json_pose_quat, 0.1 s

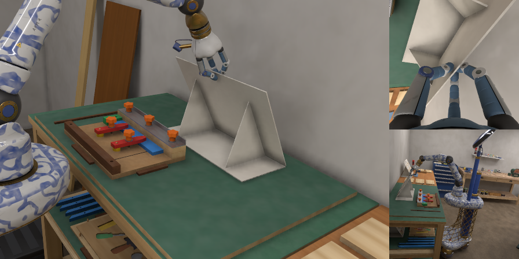R 674 -65 273, 50 3 -86, 86 6 50, 0, tips 0 -9 146, 5 4 145, -6 4 143. Base. Camera -126 -945 593, 59 71 -39, 79 -61 8
{"arm": {"position": [0.674, -0.065, 0.273], "rotation": [0.181, 0.659, 0.705, 0.188], "gripper": 0.000, "thumb": [0.000, -0.009, 0.146], "index": [0.005, 0.004, 0.145], "middle": [-0.006, 0.004, 0.143]}, "base": [0.000, 0.000, 0.000]}

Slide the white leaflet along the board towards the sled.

{"arm": {"position": [0.674, -0.057, 0.274], "rotation": [0.181, 0.659, 0.706, 0.188], "gripper": 0.014, "thumb": [-0.001, 0.012, 0.132], "index": [-0.011, -0.015, 0.130], "middle": [0.013, -0.007, 0.129]}}
